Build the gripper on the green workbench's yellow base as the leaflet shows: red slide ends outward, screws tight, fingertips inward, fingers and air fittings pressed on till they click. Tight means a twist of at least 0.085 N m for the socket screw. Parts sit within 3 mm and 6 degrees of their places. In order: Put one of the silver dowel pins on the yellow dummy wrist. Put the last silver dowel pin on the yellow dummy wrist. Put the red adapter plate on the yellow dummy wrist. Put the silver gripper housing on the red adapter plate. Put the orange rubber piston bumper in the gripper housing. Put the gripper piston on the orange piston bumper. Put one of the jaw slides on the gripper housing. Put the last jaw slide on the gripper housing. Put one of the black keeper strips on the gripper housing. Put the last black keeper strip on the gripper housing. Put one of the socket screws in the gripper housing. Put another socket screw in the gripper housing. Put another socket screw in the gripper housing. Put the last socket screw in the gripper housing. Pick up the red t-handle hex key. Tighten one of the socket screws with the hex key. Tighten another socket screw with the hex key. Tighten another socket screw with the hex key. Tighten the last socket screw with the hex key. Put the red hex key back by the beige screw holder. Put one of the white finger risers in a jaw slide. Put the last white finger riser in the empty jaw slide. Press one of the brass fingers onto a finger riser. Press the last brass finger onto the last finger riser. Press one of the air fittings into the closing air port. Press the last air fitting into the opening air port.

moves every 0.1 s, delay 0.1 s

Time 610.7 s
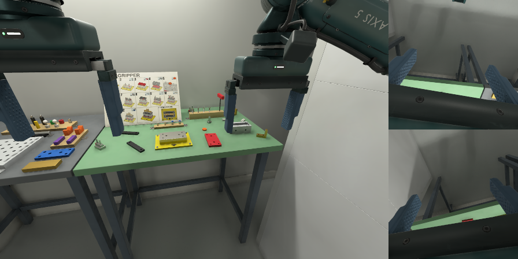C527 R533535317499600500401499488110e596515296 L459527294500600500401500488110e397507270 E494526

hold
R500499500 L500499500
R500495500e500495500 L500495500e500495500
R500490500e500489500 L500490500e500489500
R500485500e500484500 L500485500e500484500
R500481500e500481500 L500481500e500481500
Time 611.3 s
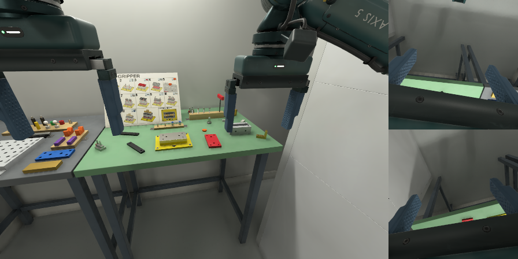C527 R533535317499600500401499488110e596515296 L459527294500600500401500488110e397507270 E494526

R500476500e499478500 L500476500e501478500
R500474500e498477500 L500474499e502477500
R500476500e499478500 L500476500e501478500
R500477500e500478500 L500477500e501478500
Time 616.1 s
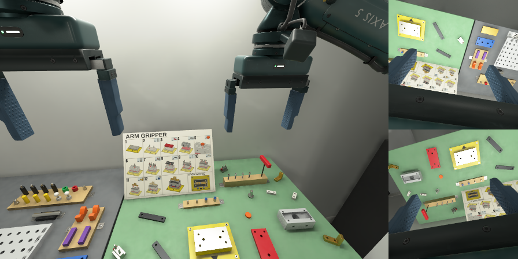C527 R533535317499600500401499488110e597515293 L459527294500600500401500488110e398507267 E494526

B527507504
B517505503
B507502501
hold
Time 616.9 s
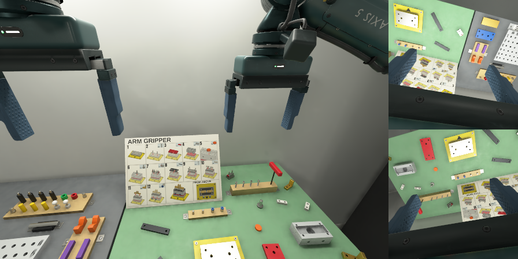C527 R533535317499600500401499488110e596515296 L459527294500600500401500488110e397507270 E494526

hold
hold
R487500515500507500495e488488500
R474501531500515500486e474475500
R465501541500521500500e462467500
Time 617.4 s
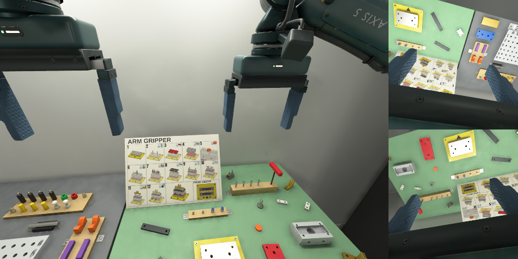C527 R531535319499600500400499492107e594513296 L459527294500600500401500488110e397507270 E494526

R464503543500524500490e456472502
R468518539501524500500e461489508
R475536531501524500491
R484550521501525500500
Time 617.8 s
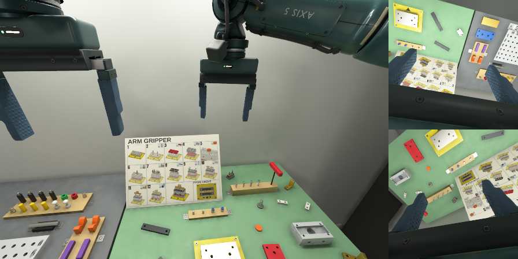C527 R517538336499600500403500524088e578503297 L459527294500600500401500488110e397507270 E494526

R490557513501525500491
R493560507501524500500
R494560505501524500492e501518510
R495559505500524501500e499516509
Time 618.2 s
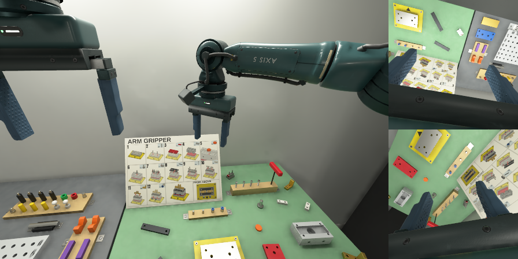C527 R512560342500600500417500556070e575511303 L459527294500600500401500488110e397507270 E494526

R496559505500524501491
R496559505500524500500
R495559505500524500491
R495559505500524500500
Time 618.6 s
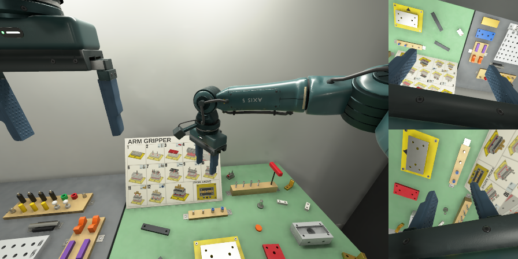C527 R510582344500600500439500579053e573519307 L459527294500600500401500488110e397507270 E494526

R495559505501524500491e487524510
R495559506501524500500e485525509
R495559505501524501491e484528509
R495559505500524501500e483531508
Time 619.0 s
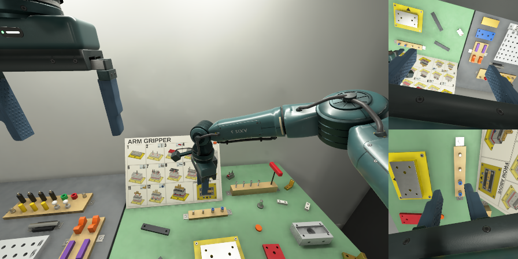C527 R508611347500600500474500597035e567529311 L459527294500600500401500488110e397507270 E494526

R495557505500524500496
R496549505501520500500
R497538503501515500500
R498521502501508501500
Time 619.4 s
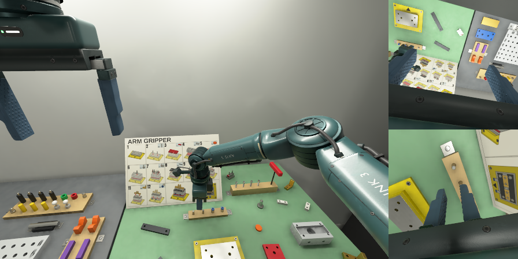C527 R506634349500600500507500600023e560543314 L459527294500600500401500488110e397507270 E494526

R499508501500503500500
hold
R500499499500500500500
hold
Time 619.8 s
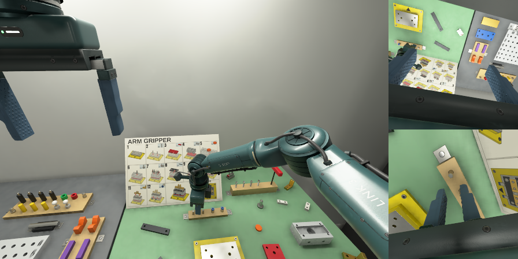C527 R505640350500600500515500599023e558547314 L459527294500600500401500488110e397507270 E494526

hold
R493504502
R486509504
R486513503
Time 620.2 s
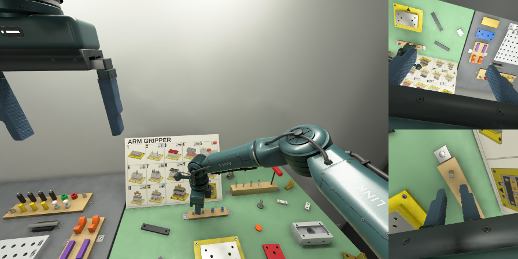C527 R505640350500600500515500599023e558547314 L459527294500600500401500488110e397507270 E494526

R491513502
R496511501
R498509500
R499505500
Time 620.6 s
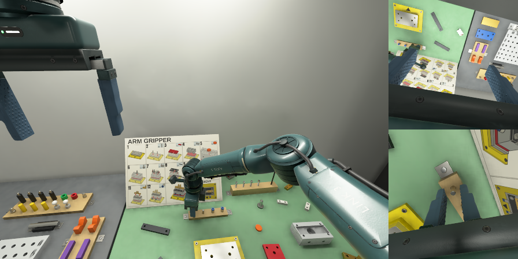C527 R500645351500600500515500599023e552552314 L459527294500600500401500488110e397507270 E494526

hold
hold
R501500500500500500477
hold
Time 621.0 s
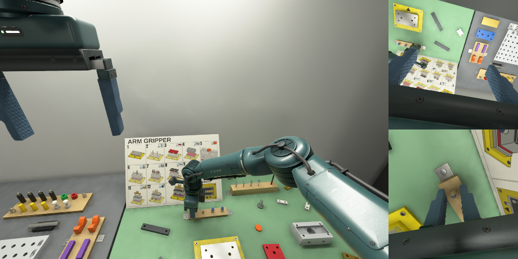C527 R500647351500600500515500599023e552553314 L459527294500600500401500488110e397507270 E494526

R500500500
hold
hold
hold
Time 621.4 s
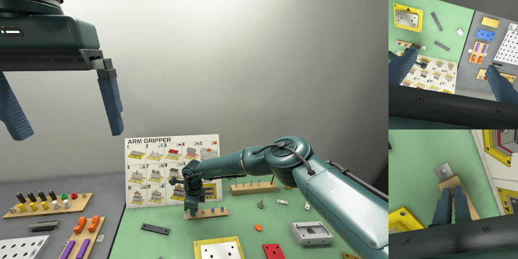C527 R500647351500600500515500599007e552553314 L459527294500600500401500488110e397507270 E494526

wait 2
R501479500
R503458498
R509447489
R517453477e530457496
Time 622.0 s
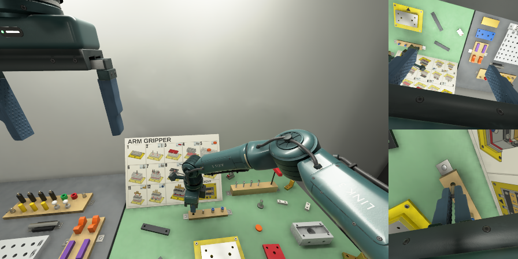C527 R501638351500600501515499599007e555547314 L459527294500600500401500488110e397507270 E494526

R528468465e538460492
R536486455e545475490
R540499450e548491489
R539506450e549505488
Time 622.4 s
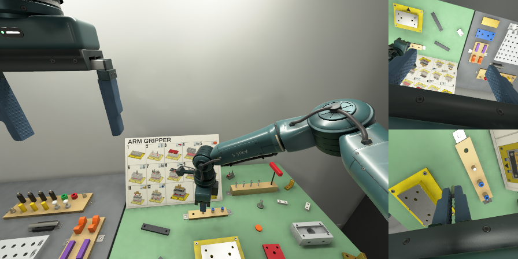C527 R511624337499600501515499599007e570532312 L459527294500600500401500488110e397507270 E494526

R537514453e544514488
R532520459e540521488
R522523472e523521493
R511521485e512520497
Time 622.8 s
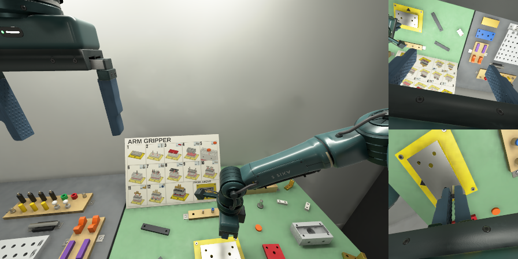C527 R525628320499600501515500599007e589536307 L459527294500600500401500488110e397507270 E494526

R504513494e505515499
R501505498e501505500
hold
hold
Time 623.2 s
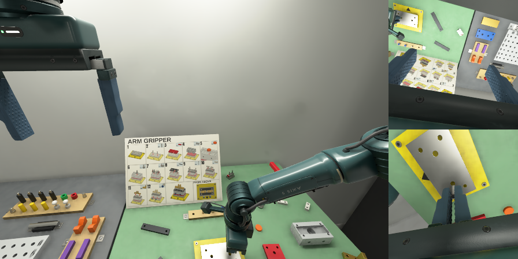C527 R529635314500600500515500599007e593542306 L459527294500600500401500488110e397507270 E494526

R500505500
R500508500501500499500
R500508500
R499507500
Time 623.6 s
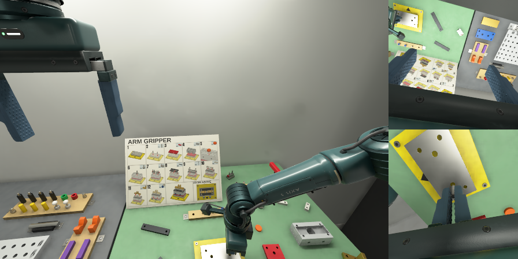C527 R529637314500600500515500599007e592543306 L459527294500600500401500488110e397507270 E494526

R499506500
R500505500
R500505500
R500507501
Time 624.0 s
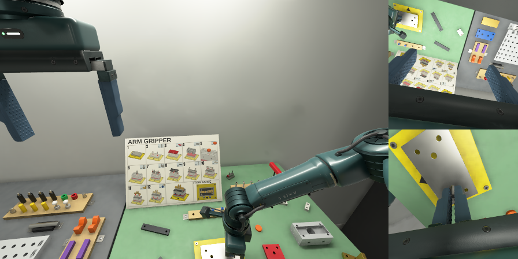C527 R529639314501600501515499599007e591544307 L459527294500600500401500488110e397507270 E494526

R500507501
R500506501e503510499
hold
R500501501500500500500
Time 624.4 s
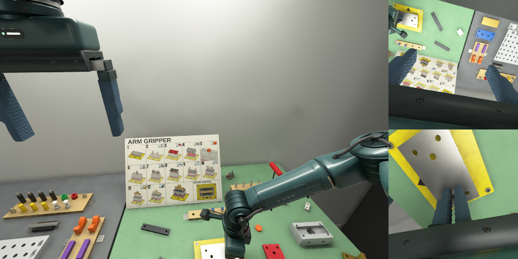C527 R529642314501600501515499599007e591547307 L459527294500600500401500488110e397507270 E494526

hold
hold
hold
R500500501500500500514
R500500501500500500509
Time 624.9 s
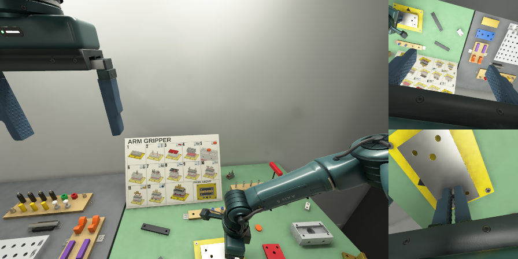C527 R529642314501600500515499599007e591547307 L459527294500600500401500488110e397507270 E494526

hold
hold
hold
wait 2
R500484501500501500500
